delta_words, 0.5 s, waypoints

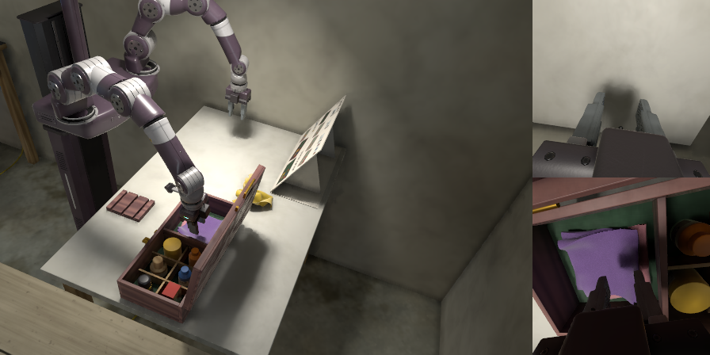R -116 976 863, 7 99 16, -34 17 -92, 34. L -25 927 1451, 1 100 0, -94 1 35, 44. Base. Camera 1060, 7 66 75, 99 -11 0

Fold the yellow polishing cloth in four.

R right 1 up 68 away 47 tipnear 10 L right 0 B500500500
